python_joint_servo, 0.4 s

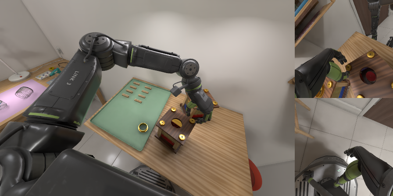R joints -35 14 -5 42 -94 8 -132, -63 -312 444, 37 52 -77, -37 -67 -64, 96, tips 15 -12 123, 21 106 124, 4 106 125, -13 107 122, -28 104 102. L joints 105 13 -105 92 131 -50 -47, 380 -98 1040, -1 0 -100, 36 93 0, 31, tips 15 -24 124, 23 -70 125, 7 -70 126, -10 -40 66, -22 -39 59. Torso joints 456. Base. Head 19 48. Camera 95 24 1423, 63 22 -74, 32 -95 0
right.servo_j([-0.618, 0.243, -0.085, 0.726, -1.635, 0.143, -2.302])
right.gripper.move(0.096)
right.move_thumb(0.015, -0.012, 0.123)
right.move_index(0.021, 0.106, 0.124)
right.move_middle(0.004, 0.106, 0.125)
right.move_ring(-0.013, 0.107, 0.122)
right.move_little(-0.028, 0.104, 0.102)
left.servo_j([1.829, 0.221, -1.828, 1.605, 2.294, -0.876, -0.823])
left.gripper.move(0.031)
left.move_thumb(0.015, -0.024, 0.124)
left.move_index(0.023, -0.070, 0.125)
left.move_middle(0.007, -0.070, 0.126)
left.move_ring(-0.010, -0.040, 0.066)
left.move_little(-0.022, -0.039, 0.059)
torso.move(0.456)
base.move(0.000, 0.000, 0.000)
head.move(0.329, 0.837)

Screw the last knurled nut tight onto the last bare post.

right.servo_j([-0.618, 0.243, -0.084, 0.727, -1.634, 0.143, -2.304])
left.servo_j([1.840, 0.217, -1.842, 1.617, 2.280, -0.841, -0.771])
left.move_thumb(0.016, -0.024, 0.124)
left.move_index(0.023, -0.069, 0.125)
left.move_little(-0.021, -0.040, 0.060)
